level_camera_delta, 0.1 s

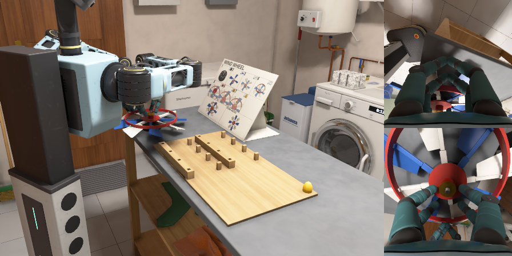R -195 474 1383, 0 100 0, -74 0 -67, 38, tips 18 -27 131, 19 27 132, -19 27 131, -19 -27 131. L -289 508 1498, 13 99 -11, 66 0 75, 0, tips 19 5 130, 19 -8 131, -19 -7 131, -19 7 131. Base. Camera 553, 0 37 93, 100 0 0

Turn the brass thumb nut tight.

R495501489500423500499t500500500i500500500m500500500r500500500 L500500500t500499500i500504498m500504499r500496498 B500500500
